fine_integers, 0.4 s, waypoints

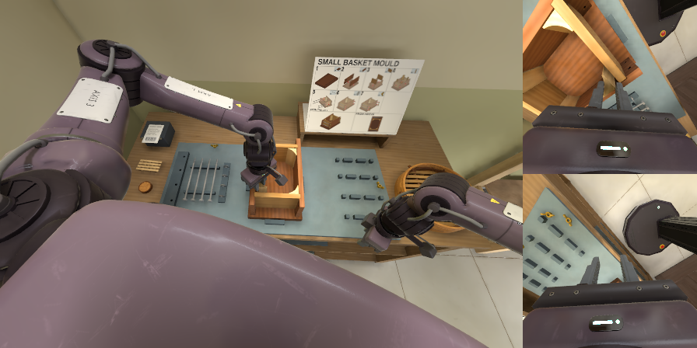R 363 -207 204, -1 -1 -100, -97 26 0, 38. L 394 163 196, 0 0 -100, -92 40 0, 21. Base. Head 25 60. Camera 117 28 821, 44 20 -87, 42 -91 0
36308,-20653,20446,19047,-24858,66,3782,39362,16325,19638,17241,-26207,12,2096,0,0,0,4289,10555

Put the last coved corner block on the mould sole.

36298,-20724,20420,19049,-24858,66,3782,39121,16352,18532,17270,-26200,38,0,1,5,-1,4266,10556
